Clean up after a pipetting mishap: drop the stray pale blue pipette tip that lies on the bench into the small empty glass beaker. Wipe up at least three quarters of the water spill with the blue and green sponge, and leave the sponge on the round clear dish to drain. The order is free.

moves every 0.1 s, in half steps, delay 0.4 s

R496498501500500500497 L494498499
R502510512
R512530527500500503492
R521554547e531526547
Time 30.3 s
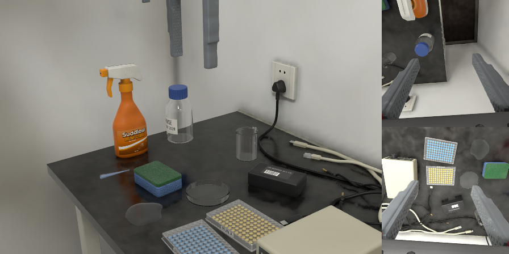C522 R500544425500600500446500584080e454482408 L468537549500600500446500584080e420471536

R527576566500500503494e536542561
R524592579503500500500e534552566
R516600588504500499492 L492498499e498506504
R508582572505500496500e513544549 Le498504507
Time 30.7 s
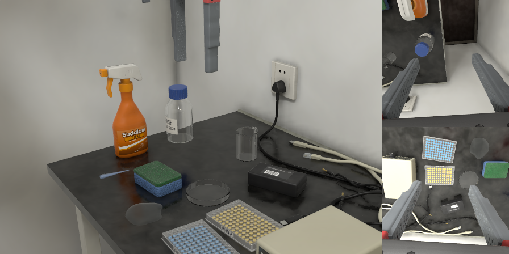C522 R501547427499600500446499584072e455482410 L468537549500600500446500584080e420470536

R498554551
R494528534503500495500
R494516518
R493514514505500496500 L493498498
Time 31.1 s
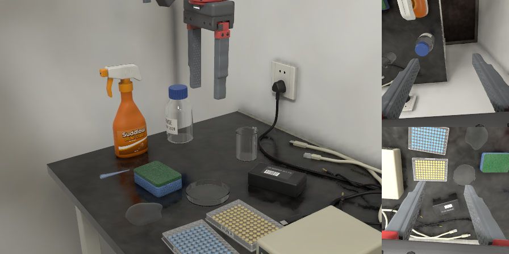C522 R506563440497600502446497584058e461489419 L468537549500600500445500584080e421471535

R493516516
R494514518503500497500
R493514516503502497500
R493514516503500497500
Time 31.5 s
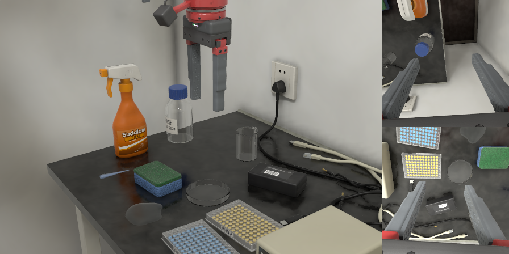C522 R505569445499600503446497584058e461493423 L468537549500600500446500584080e420471536

R494512524502496496500e493532514
R496510527502492496500e493560526
R495512519503498497492e485588536 Le500504503
R497512515505502496500e481598555
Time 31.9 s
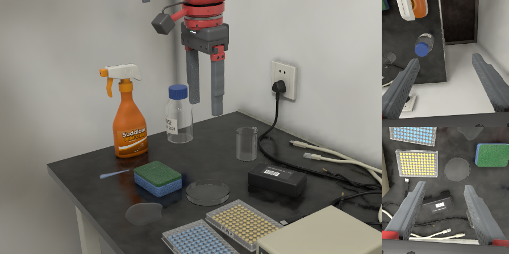C522 R505572448500600505446496584058e460495424 L468537549500600500446500584080e420470536

R488520510505506496500e472600576
R475526513506506498500e466586578 L488498502
R469532513506506501500e467564564
R476530515506504498500e474546550
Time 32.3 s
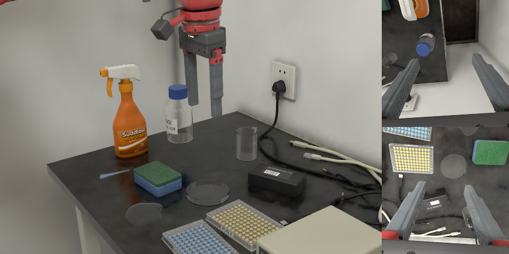C522 R505574452502600507443496582053e458503427 L468537548500600500446500584080e421475535

R480526519505502496500e476536546 L494498499
R482522523506500495500e477534545 L494498499
R478524526508500494491e471538553
R460532533512500490500e448544572
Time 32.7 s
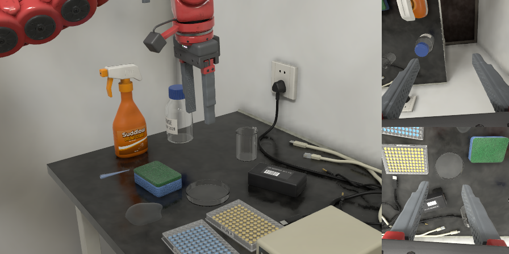C522 R503577454504599511446493584050e452518438 L468537549499600500446500584080e420470536

R442540540517502489500e429548583
R425546547520504486500e410552585
R412552550523504484500e399554582
R400554552522504482500e387566576
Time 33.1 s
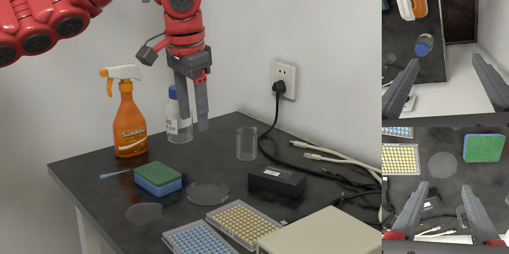C522 R500582458506599515446491584050e447524446 L468537549500600500445500584080e420470536

R393552550519504482500e374578561
R392546551513504478481e360580551
R391542554505502478500e345568545
R393544553496502477500e334564534
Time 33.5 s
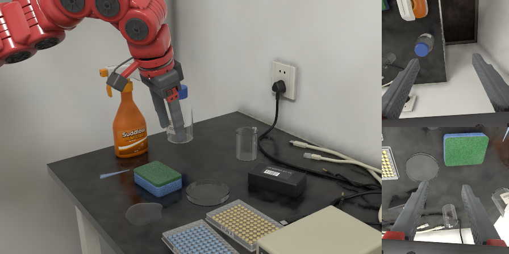C522 R488591466516594529447484583050e433532461 L468537549500600500446500584080e420470536

R397548554489500478500e329558523
R403556555485500479500e335562505
R415564555484500484500e358554496
R437564547487500487500e395544489
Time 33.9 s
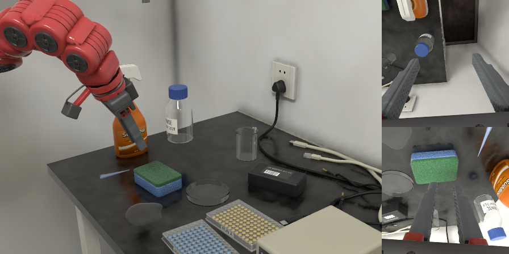C522 R469599475528589535447484583024e409545470 L468537549499600500446500584080e420470536

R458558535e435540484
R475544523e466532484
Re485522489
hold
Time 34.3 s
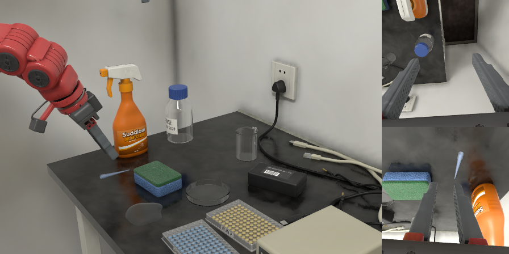C522 R455608483537589529446496584024e382555472 L467537549500600500446500584080e420470536

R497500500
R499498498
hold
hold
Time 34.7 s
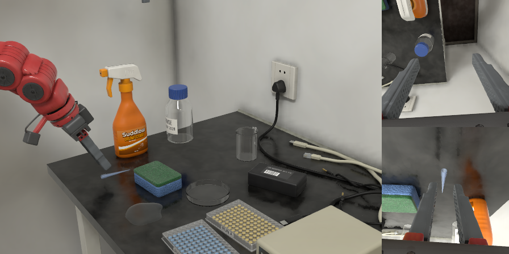C522 R449617488539588526445500584024e373560470 L468537549500600500446500584080e420470536

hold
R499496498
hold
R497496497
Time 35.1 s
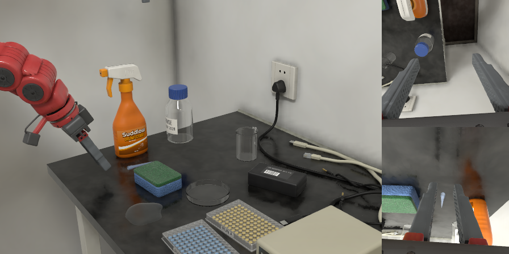C522 R449617488539588526445500584024e373561469 L468537549500600500446500584080e420470536

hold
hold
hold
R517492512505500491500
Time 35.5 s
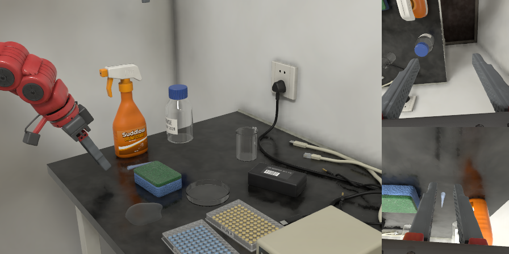C522 R449617488539588526445500584024e373561469 L468537549500600500446500584080e420470536

R536488525512500480500
R558488538520498471500
R568490545523498465500
R560504538517500473500
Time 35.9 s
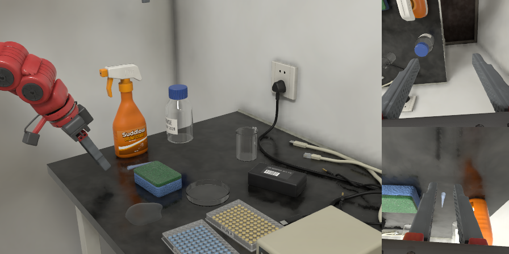C522 R449617487540588526445500584024e373561469 L468537549500600500446500584080e420470536

R541514528
R522514513
R508508506
R502502499502500499500
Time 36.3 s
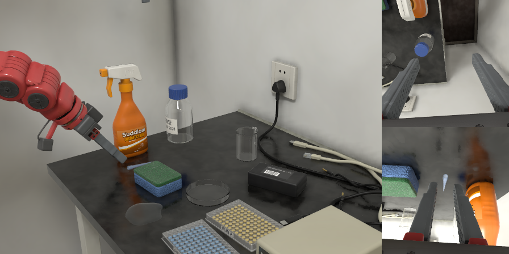C522 R459615494552578535444500583024e373562469 L468537549500600500446500584080e420470536

hold
R497498500
hold
R498502501
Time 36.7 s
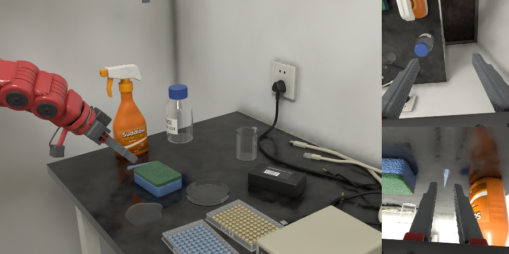C522 R464617497556575536445501584024e375565469 L468537549500600500446500584080e420470536

R500512500
R500520500502498499497
R498526501
R497522500
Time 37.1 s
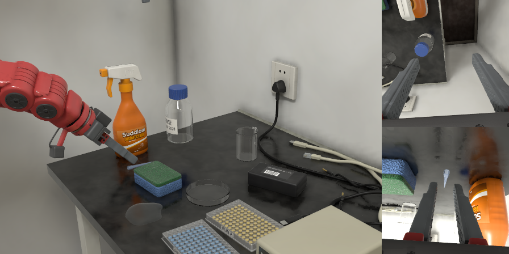C522 R464618496556574536445500584024e375565469 L468537549500600500446500584080e420470536

R499512498500500500500
hold
R500498500
R500498500500500500497
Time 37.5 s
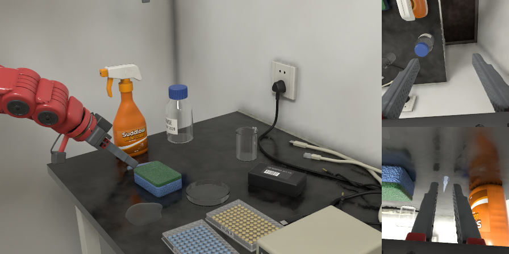C522 R464621497556574537445500583021e375567468 L468537549500600500446500584080e420470536

hold
hold
R499496498500500500497
hold
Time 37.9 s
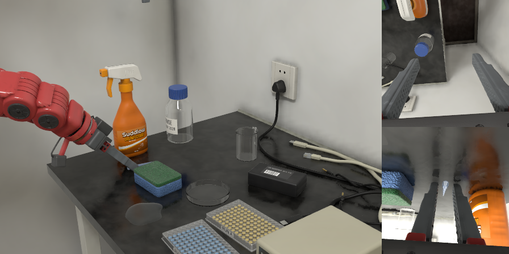C522 R464623497556574537444500583021e375568468 L468537549500600500446500584080e420470536

R499496498500500500497
hold
R497498500500500500497
hold
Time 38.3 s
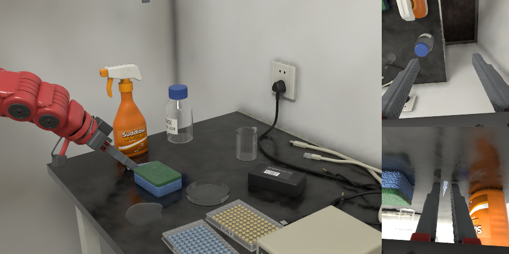C522 R464623497556574537444500583015e376568468 L468537549500600500446500584080e420470536

R497498500500500500497
hold
hold
hold
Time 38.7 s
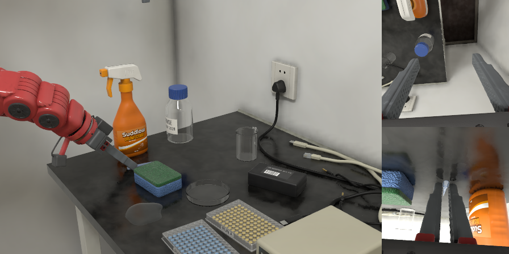C522 R464622497556574537444500583009e376568468 L468537549500600500446500584080e420470536

hold
R504470499505506503500
R512442495511514507500e515460524
R532418476512520511500e539446528
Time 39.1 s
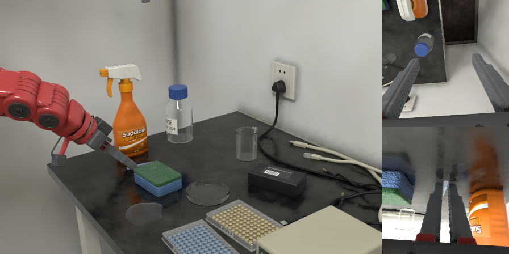C522 R464622497556574537444500583009e375568468 L468537549500600500446500584080e420470536

R551414455511524517500
R578416438512532521500
R592422442517540527500e623460507
R599430462528554531500e624456509
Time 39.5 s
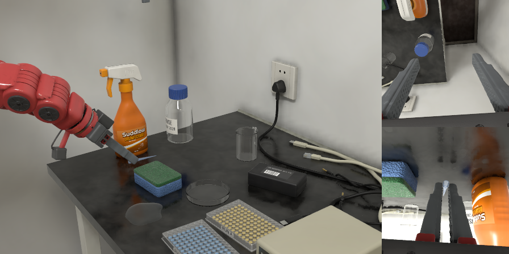C522 R465617496556574537448496585009e376566469 L468537549500600500446500584080e420470536

R599432488537568532500e620456510
R592438517545578533500e608454514
R586446535549582534500e596462509
R581454550554584533500e589470504 Le500504500
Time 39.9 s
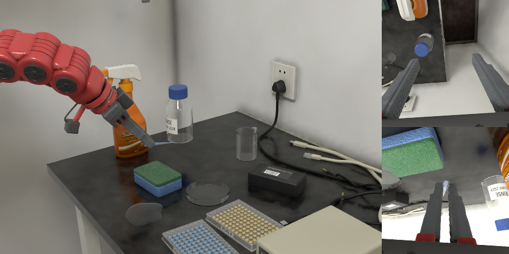C522 R476605488553578534463485592009e390557472 L468537549500600500446500584080e420470536

R579460554558586532500e582472499
R571470558562588534500e576478491 Le500514503
R567474556565588534500e571478488
R559480549569586536500e565488478 Le501518502
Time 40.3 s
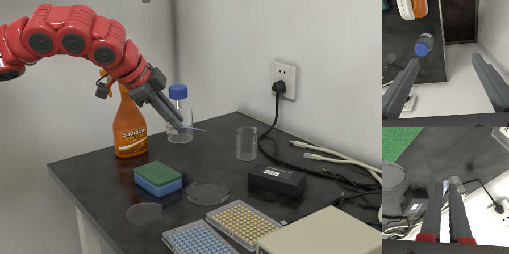C522 R492595489551581530509460591009e409550474 L468537549500600500446500584080e420470536

R553482542572586536500e561494473
R544488531576584538500e548496468 Le501516502
R536492522579582541500e538496461
R529494510583578543500e534510453
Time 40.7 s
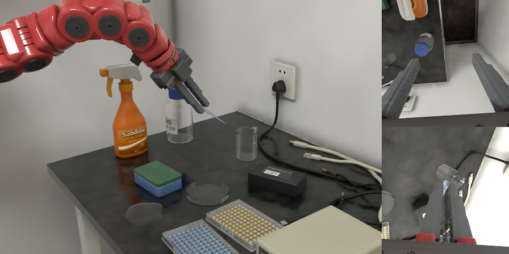C522 R507589499551580532563440550009e422545474 L468537549500600500446500584080e420469536

R525494505584574545500e531516446 Le503506500
R537494503580570546500e543514439
R552492503570562543500
R559504505549544534500 L493500498
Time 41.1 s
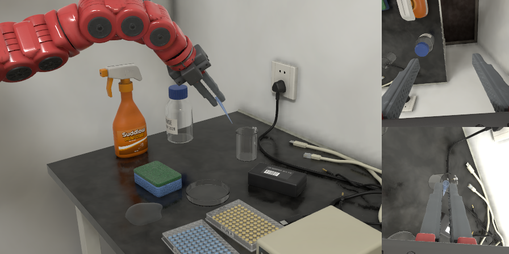C522 R515588504550576540586450487009e431544469 L468537549500600500446500584080e420470536

R564512504531526521500
R549532503516512510500
R533552499 L493498498
R513564500503502500500
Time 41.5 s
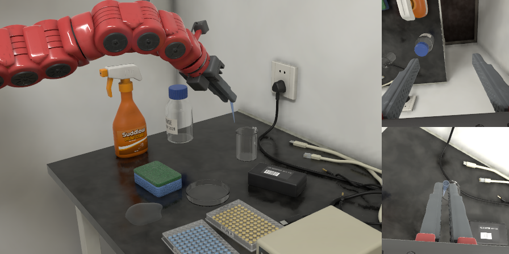C522 R522587505550569552579488440009e438545460 L468537549500600500446500584080e420471536

R504564499
R497552500e524500485
R496540498
R496522498
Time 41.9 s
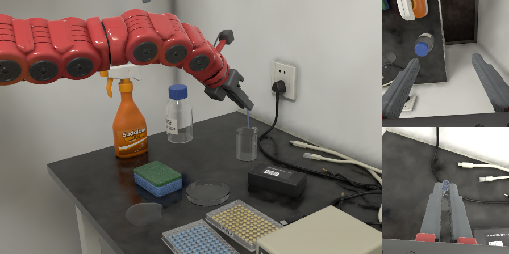C522 R531593506549567555574500433009e450542450 L468537549500600500446500584080e420471536

hold
hold
hold
hold
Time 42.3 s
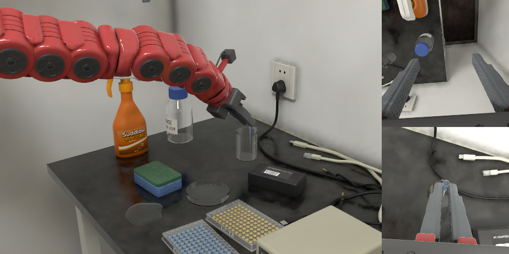C522 R531602505550567555574500433009e453543446 L468537549500600500446500584080e420470536

hold
R494496502
hold
R493496501
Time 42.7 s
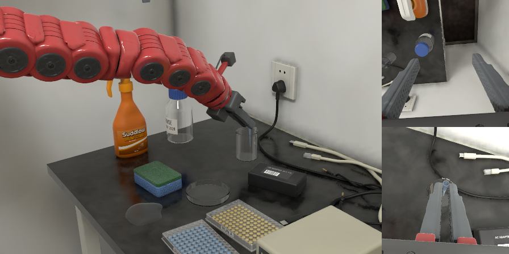C522 R531603506550567555574500433009e454543446 L468537549500600500446500584080e420470536

hold
hold
R496496501
hold
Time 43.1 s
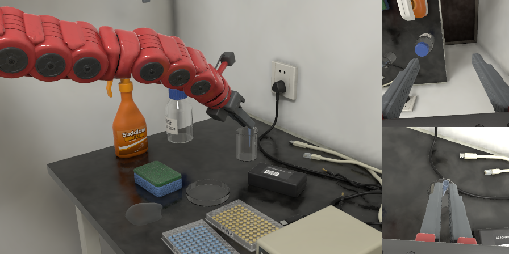C522 R531603506550567555574500433009e453543446 L468537549500600500446500584080e420470536

R496496501500500500515
hold
hold
hold
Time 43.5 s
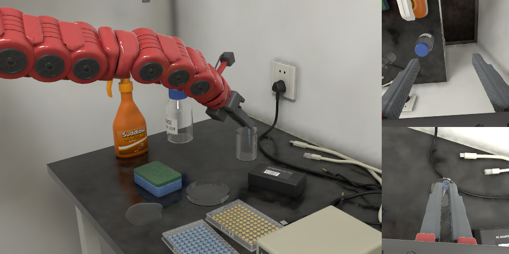C522 R531603506550567555574500433009e453543446 L468537549500600500446500584080e420470536

R494492499
R486472496497494500500
R473452489490486501520
R443452472480466501500e486470480
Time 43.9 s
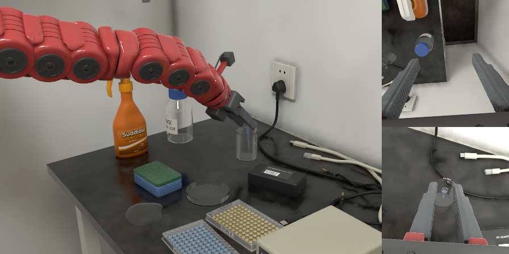C522 R531603506550567555574500433024e453543446 L468537549500600500446500584080e420470536

R413468458470448504522e487462472
R397486445465430505500e493472472
R387504443464420507517e501488486
R387516443468412508500e515488477
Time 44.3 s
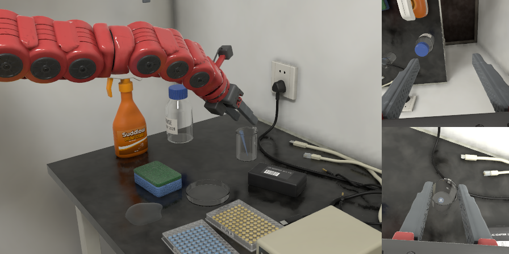C522 R529599505547569555577498437044e452543446 L468537549500600500446500584080e420470536

R389520444472408507505e533476462 L494500499
R389522444479406509500
R388526440483404511500
R386536438489408512500
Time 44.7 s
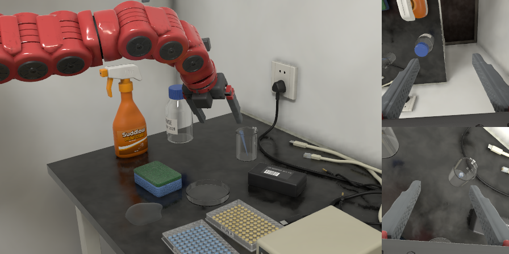C522 R513597496525580554595490471075e448539443 L468537549500600500445500584080e420470536

R389542439495414512500 L493498501
R401550447497432513500
R422548456501452510500
R446536472501472507500
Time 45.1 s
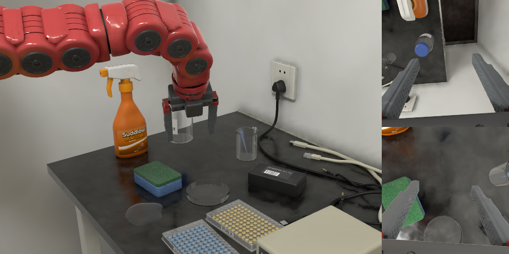C522 R495601487493587549597494525079e452535437 L468537549500600500446500584080e420470536

hold
hold
hold
hold
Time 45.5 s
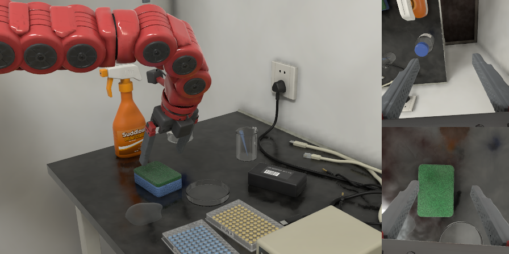C522 R481610478472587541581499558079e456535432 L468537549500600500446500584080e420470536

R494514499
R493532498497498500500
R493544498
R494546499
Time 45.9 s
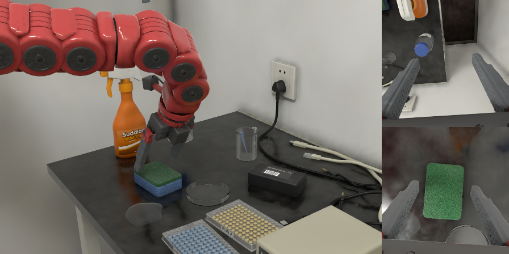C522 R479611477470586540579500561079e456536431 L468537549500600500446500584080e420470536

R497532500
hold
hold
R497498500500500500465
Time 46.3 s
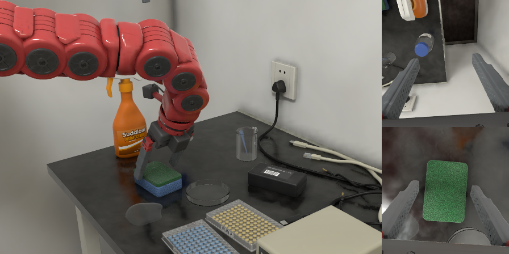C522 R478617477469587539579501562079e457538432 L468537549500600500446500584080e420470536

hold
hold
hold
hold
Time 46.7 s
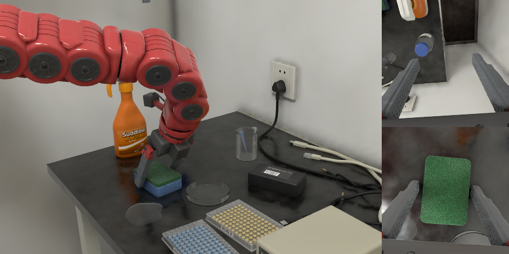C522 R478620477469587539579501562079e457540433 L468537549500600500446500584080e420470536

hold
R496498501500500497496
hold
hold
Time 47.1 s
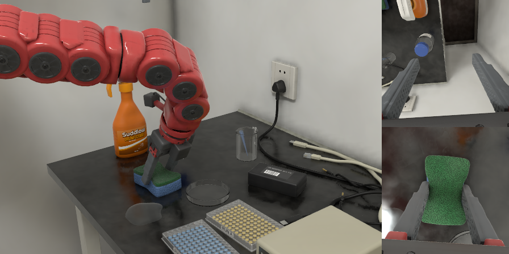C522 R479620477469587539579501562046e457541433 L468537549500600500446500584080e420470536

R494498499500500500500
hold
R497498500500500500496
R497498500500500500509
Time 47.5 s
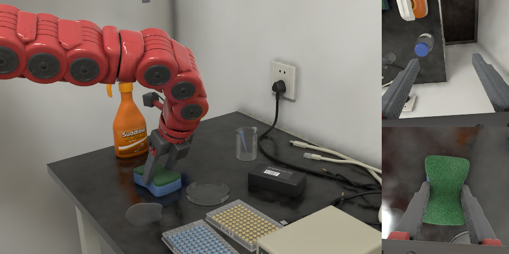C522 R479620477470587539579500562044e457540433 L468537549500600500446500584080e420470536

hold
hold
hold
R497480490500498500500
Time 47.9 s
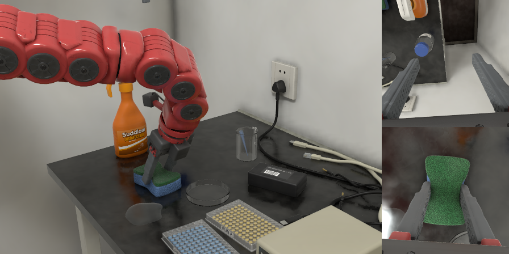C522 R478620477469587539579500562042e457540432 L468537549500600500446500584080e420470536

R496466477500496500500
R497460450500486500500
R495466426500474500500e525462461
R493490407500466500500e535466458
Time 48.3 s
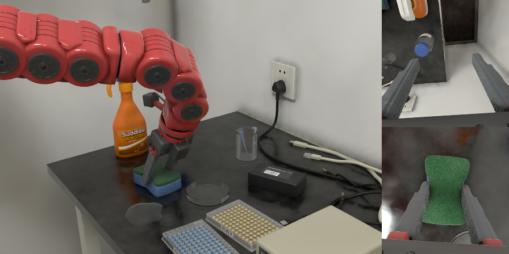C522 R478620477469587539579500562045e457541432 L468537549500600500446500584080e420470536

R494512406500464500500e537486469
R497530427500472500500
R493538451500480500500
R484528462500490500500
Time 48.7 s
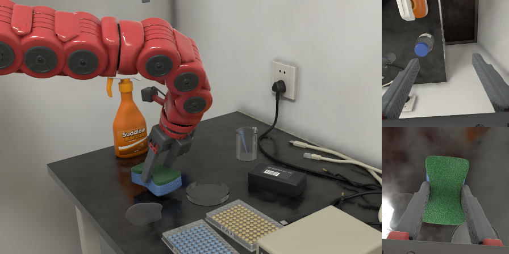C522 R479615470467587537574500567045e458537428 L468537549500600500446500584080e420470536

R474514459
R465504451
R459500448e479486450
R458500449
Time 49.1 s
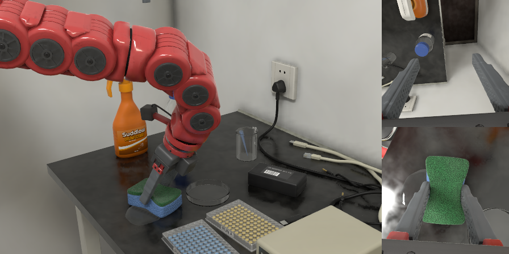C522 R478620456460586531561499579045e462536424 L468537549500600500446500584080e420470536

R462496454
R476474468
R491452486
R511440507
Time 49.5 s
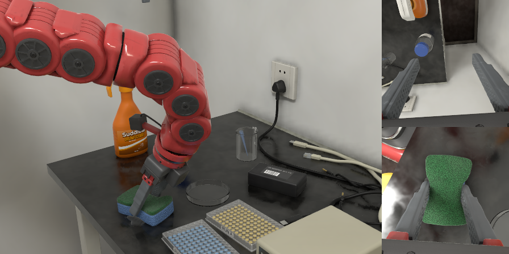C522 R473621449460586531560499580045e460535417 L468537549500600500446500584080e420470536

R523442515
R517460514
R508478509
hold
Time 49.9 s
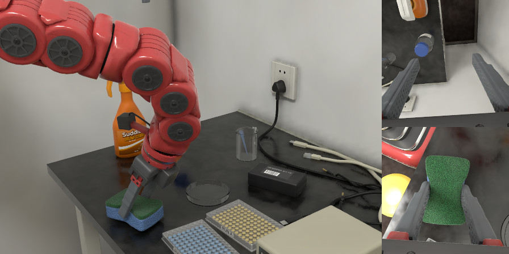C522 R470618444460587531560499580045e458530411 L468537549500600500446500584080e420470536

hold
hold
hold
hold
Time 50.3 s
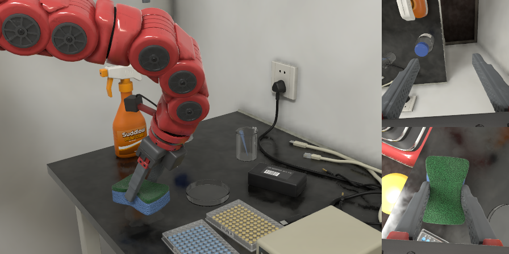C522 R473611446460587530560500580045e459526412 L468537549500600500446500584080e420470536

R498498501
hold
hold
hold
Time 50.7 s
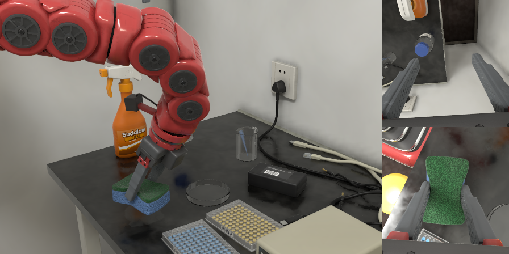C522 R473611446460587530560500580045e459526412 L468537549500600500446500584080e420470536

R516498510497512500500
R538498521495528497500
R561498535493550495500
R573498544492568494500
